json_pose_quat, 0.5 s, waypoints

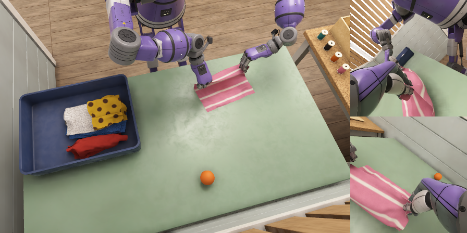R 404 86 94, -10 5 -99, 98 20 -9, 0, tips 19 47 124, 16 56 127, 5 41 122, -13 47 122. L 367 299 94, 17 -33 -93, 10 94 -32, 0, tips 16 -48 124, 22 -56 127, 3 -46 125, -13 -47 122. Base. Camera 897 -183 1040, -36 10 -93, 25 97 1
{"right": {"position": [0.404, 0.086, 0.094], "rotation": [0.054, -0.634, -0.772, 0.014], "gripper": 0.000, "thumb": [0.019, 0.047, 0.124], "index": [0.016, 0.056, 0.127], "middle": [0.005, 0.041, 0.122], "ring": [-0.013, 0.047, 0.122]}, "left": {"position": [0.367, 0.299, 0.094], "rotation": [0.094, 0.034, 0.981, -0.164], "gripper": 0.000, "thumb": [0.016, -0.048, 0.124], "index": [0.022, -0.056, 0.127], "middle": [0.003, -0.046, 0.125], "ring": [-0.013, -0.047, 0.122]}, "base": [0.000, 0.000, 0.000]}

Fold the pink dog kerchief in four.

{"right": {"position": [0.434, 0.093, 0.073], "rotation": [0.087, -0.640, -0.760, 0.063], "thumb": [0.018, 0.069, 0.114], "index": [0.019, 0.037, 0.119], "middle": [0.005, 0.039, 0.121]}, "left": {"position": [0.399, 0.305, 0.073], "rotation": [0.039, -0.046, 0.982, -0.176], "thumb": [0.018, -0.073, 0.113], "index": [0.019, -0.038, 0.120], "middle": [0.005, -0.040, 0.121]}}
